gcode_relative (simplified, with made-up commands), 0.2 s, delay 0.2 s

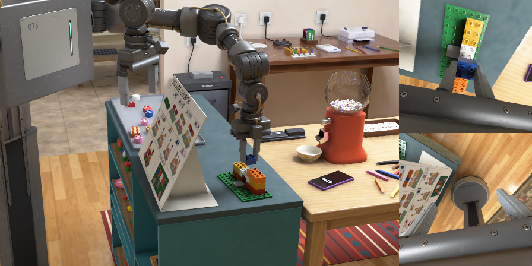R 456 -38 363, 0 0 -100, 0 -100 0, 110. L 603 315 96, 0 1 -100, 61 79 0, 30. Base. Camera 1295 -1184 803, -47 81 -36, 86 51 2

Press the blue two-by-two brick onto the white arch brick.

T2 G91 G1 X0.4 Y1.0 Z0.7 A0.0 B0.0 C0.0 S0.2
